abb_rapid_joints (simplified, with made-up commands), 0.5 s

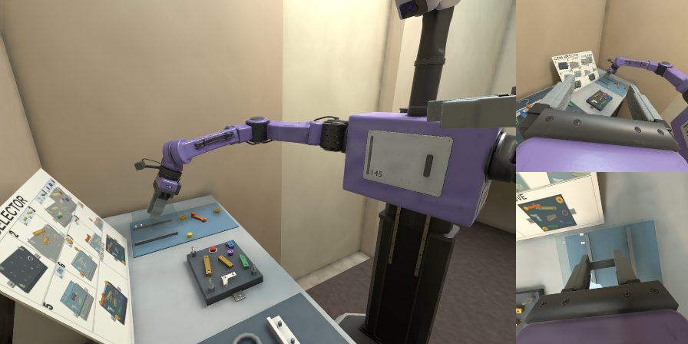R joints 98 69 76 76 -77 -67 -141, 630 -518 76, 46 -9 -88, -19 -98 0, 43. L joints 150 84 53 126 -11 -37 139, 446 144 402, 39 -92 -9, -92 -39 -3, 94. Torso joints 719. Base. Camera 822 230 429, -61 -73 -31, -76 65 -2
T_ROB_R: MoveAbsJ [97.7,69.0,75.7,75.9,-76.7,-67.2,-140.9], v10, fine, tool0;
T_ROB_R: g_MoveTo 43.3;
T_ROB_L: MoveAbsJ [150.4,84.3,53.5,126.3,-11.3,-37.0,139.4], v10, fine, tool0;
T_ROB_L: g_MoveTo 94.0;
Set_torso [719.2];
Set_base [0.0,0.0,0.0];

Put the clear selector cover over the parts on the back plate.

T_ROB_R: MoveAbsJ [100.3,69.1,75.5,97.4,-85.0,-74.9,-115.0], v300, fine, tool0;
T_ROB_R: g_MoveTo 33.3;
T_ROB_L: MoveAbsJ [150.5,84.3,53.5,126.3,-11.3,-37.1,139.6], v10, fine, tool0;
Set_torso [718.3];
